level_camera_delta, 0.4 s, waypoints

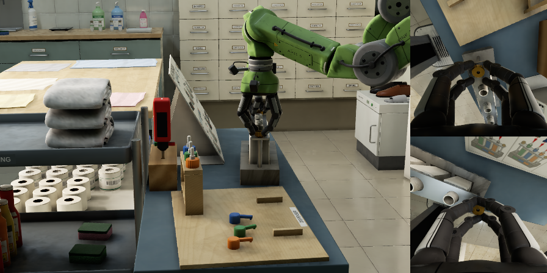R 150 376 1718, 0 100 0, -34 0 94, 0, tips 19 -6 147, 18 2 145, -18 9 148, -18 -1 144. L 133 372 1478, 0 100 0, -95 0 30, 15, tips 19 15 147, 18 -15 147, -18 -15 147, -18 15 146. Base. Camera 519, 0 26 97, 100 1 0

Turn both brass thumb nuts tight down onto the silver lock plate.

R500500500500500500501t499516491i500482490m500476487r500515492 L500502500500401500501t500501500i500500500m500500500r500500500 B500500500
